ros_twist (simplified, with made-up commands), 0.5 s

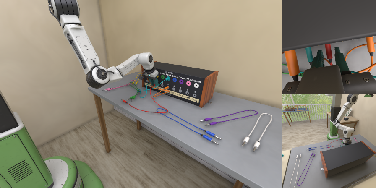R 754 -240 917, 41 -2 -91, -5 -100 0, 30. Base. Camera 4 -770 1289, 67 60 -45, 66 -75 -3

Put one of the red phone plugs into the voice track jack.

twist: {linear: {x: 0.001, y: 0.001, z: 0.001}, angular: {x: 0.00, y: 0.00, z: 0.00}}
gripper: {position: 0.030}
cmd_vel: {linear: {x: 0.000, y: 0.000}, angular: {z: 0.000}}
